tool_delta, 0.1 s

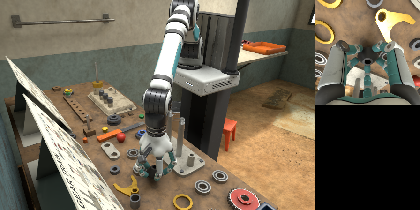R 11 529 572, 0 100 0, -23 0 97, 49, tips 0 -32 146, 31 -10 146, 19 26 146, -19 26 146, -31 -10 146. Base. Camera 572, 2 45 89, 100 -4 0

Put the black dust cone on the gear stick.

R513548481500500500485t500503499i495502498m497496498r503495498l506502498 B500500500
